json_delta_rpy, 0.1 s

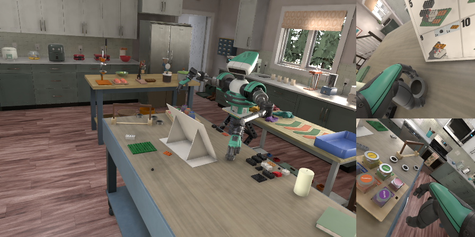R 445 -271 194, 0 0 -100, 100 0 0, 60, tips 15 9 124, 24 84 126, 6 84 125, -10 40 66, -22 39 59. L 561 625 19, -1 0 -100, -71 -70 0, 57, tips 15 -10 125, 24 -83 125, 6 -82 125, -10 -41 66, -22 -39 59. Base. Camera 1557 1723 770, -45 -82 -34, -89 45 8

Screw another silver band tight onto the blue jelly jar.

{"left": {"grip": 0.39, "thumb": {"thumb_x": 1.0, "thumb_y": -11.1, "thumb_z": -2.5}, "index": {"index_x": -0.5, "index_y": 5.8, "index_z": -1.0}, "middle": {"middle_x": 0.0, "middle_y": 5.5, "middle_z": -1.5}, "ring": {"ring_x": 0.0, "ring_y": 0.0, "ring_z": -1.0}, "little": {"little_x": 0.4, "little_y": 0.0, "little_z": -1.0}}}
